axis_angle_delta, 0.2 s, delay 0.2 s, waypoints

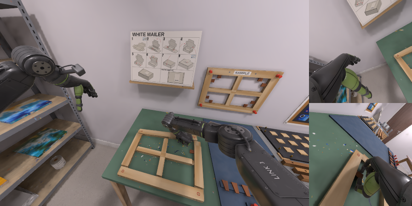R 544 -168 5, -2 -5 -100, -9 -99 5, 8, tips 18 30 107, 18 63 108, 7 45 63, -10 43 56, -22 42 51. L 502 331 337, 1 0 -100, -100 0 -1, 96, tips 15 12 123, 21 -106 124, 4 -106 125, -13 -107 122, -28 -104 102. Base. Camera 113 6 589, 84 4 -54, 5 -100 0

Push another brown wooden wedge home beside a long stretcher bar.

right position: 0.2 -0.1 0.0; rotation: 0.17 0.03 0.99 1.0; gripper: 0.0; thumb: 0.0 0.4 -0.2; index: 0.1 -0.5 -0.2; middle: 0.0 0.0 0.0; ring: 0.0 0.0 0.0; little: 0.1 -0.2 0.1
left position: 0.0 0.0 0.0; rotation: 0.03 0.95 0.32 0.7
base: 0.0 0.0 0.0
